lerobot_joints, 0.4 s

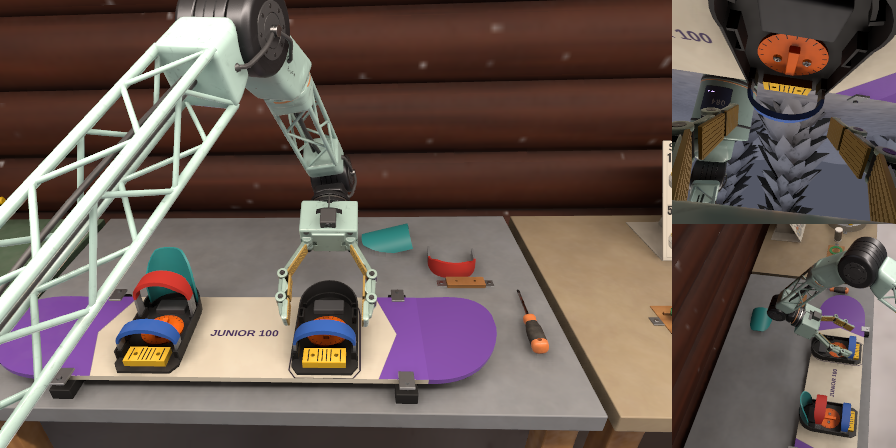R joints 20 62 83 -17 99 -12, 577 -303 121, -90 1 -43, -1 -100 -1, 135. Torso joints 145. Camera -93 -367 717, 86 5 -51, 4 -100 -3
{"j1.pos": 19.9, "j2.pos": 61.6, "j3.pos": 82.5, "j4.pos": -17.3, "j5.pos": 98.6, "j6.pos": -11.9, "grip.pos": 77, "t1.pos": 144.6}

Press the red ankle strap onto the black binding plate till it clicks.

{"j1.pos": 25.8, "j2.pos": 54.5, "j3.pos": 80.0, "j4.pos": -9.8, "j5.pos": 87.3, "j6.pos": -19.5, "grip.pos": 81, "t1.pos": 144.6}
